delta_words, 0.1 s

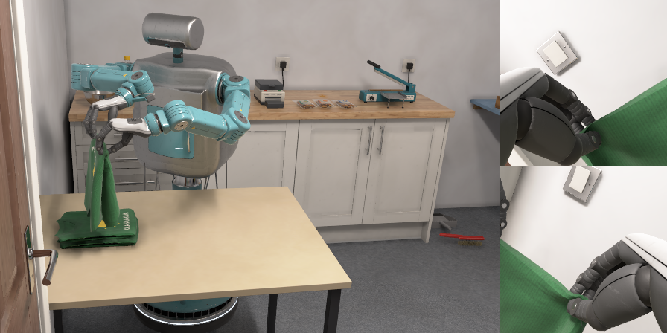R -428 538 1650, -16 88 -45, -79 -39 -48, 1, tips 15 41 123, 21 57 125, 5 57 124. L -375 539 1515, -57 82 -8, 75 56 36, 3, tips 17 -41 122, 21 -58 124, 4 -59 125. Base. Camera 856, 2 35 94, 100 -5 0

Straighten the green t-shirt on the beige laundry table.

R right 1 tipaway 0 close 1t501511496i500492497m500497499 L right 1 tipaway 0 close 3t499491497i499508497m500503499 B502501456
